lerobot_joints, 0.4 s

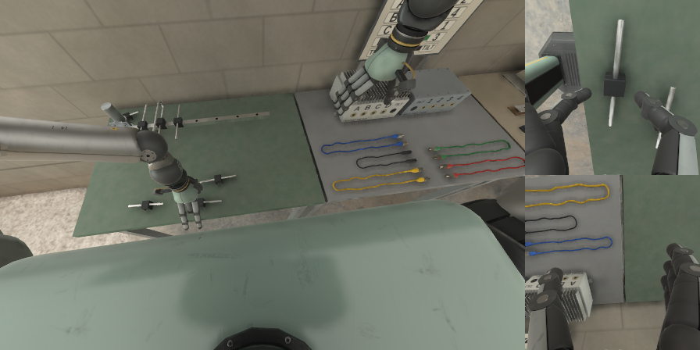R joints -30 131 35 113 -72 30 51, 473 -348 347, 0 0 -100, 0 100 0, 126, tips 0 -75 145, 23 74 147, 0 74 147, -23 74 147. L joints 93 44 -125 127 -61 -16 -16, 353 211 58, -3 0 -100, 100 -6 -3, 54, tips 0 37 145, 23 -103 129, 0 -35 146, -23 -103 129. Torso joints 847. Base. Camera 116 -9 702, 43 -6 -90, -14 -99 0
{"right_j1.pos": -30.5, "right_j2.pos": 130.7, "right_j3.pos": 35.0, "right_j4.pos": 113.3, "right_j5.pos": -72.1, "right_j6.pos": 29.8, "right_j7.pos": 50.9, "right_grip.pos": 100, "right_thumb_x.pos": 0.0, "right_thumb_y.pos": -75.3, "right_thumb_z.pos": 145.1, "right_index_x.pos": 23.0, "right_index_y.pos": 73.6, "right_index_z.pos": 146.7, "right_middle_x.pos": 0.0, "right_middle_y.pos": 73.6, "right_middle_z.pos": 146.7, "right_ring_x.pos": -23.0, "right_ring_y.pos": 73.6, "right_ring_z.pos": 146.7, "left_j1.pos": 92.6, "left_j2.pos": 44.1, "left_j3.pos": -125.5, "left_j4.pos": 126.5, "left_j5.pos": -61.0, "left_j6.pos": -15.9, "left_j7.pos": -15.9, "left_grip.pos": 43, "left_thumb_x.pos": 0.0, "left_thumb_y.pos": 37.3, "left_thumb_z.pos": 144.7, "left_index_x.pos": 23.0, "left_index_y.pos": -102.6, "left_index_z.pos": 129.0, "left_middle_x.pos": 0.0, "left_middle_y.pos": -34.8, "left_middle_z.pos": 146.4, "left_ring_x.pos": -23.0, "left_ring_y.pos": -102.7, "left_ring_z.pos": 129.0, "t1.pos": 847.2, "forward.pos": 0.0, "left.pos": 0.0, "turn_left.pos": 0.0}

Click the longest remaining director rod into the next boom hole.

{"right_j1.pos": -30.5, "right_j2.pos": 130.6, "right_j3.pos": 35.0, "right_j4.pos": 113.3, "right_j5.pos": -72.1, "right_j6.pos": 29.8, "right_j7.pos": 50.9, "right_grip.pos": 100, "right_thumb_x.pos": 0.0, "right_thumb_y.pos": -75.3, "right_thumb_z.pos": 145.1, "right_index_x.pos": 23.0, "right_index_y.pos": 73.6, "right_index_z.pos": 146.8, "right_middle_x.pos": 0.0, "right_middle_y.pos": 73.6, "right_middle_z.pos": 146.8, "right_ring_x.pos": -23.0, "right_ring_y.pos": 73.6, "right_ring_z.pos": 146.8, "left_j1.pos": 89.5, "left_j2.pos": 43.2, "left_j3.pos": -126.1, "left_j4.pos": 124.0, "left_j5.pos": -58.8, "left_j6.pos": -18.2, "left_j7.pos": -18.1, "left_grip.pos": 18, "left_thumb_x.pos": 0.0, "left_thumb_y.pos": 22.1, "left_thumb_z.pos": 144.7, "left_index_x.pos": 23.0, "left_index_y.pos": -102.6, "left_index_z.pos": 129.0, "left_middle_x.pos": 0.0, "left_middle_y.pos": -19.4, "left_middle_z.pos": 146.4, "left_ring_x.pos": -23.0, "left_ring_y.pos": -102.7, "left_ring_z.pos": 129.0, "t1.pos": 847.3, "forward.pos": 0.0, "left.pos": 0.0, "turn_left.pos": 0.0}
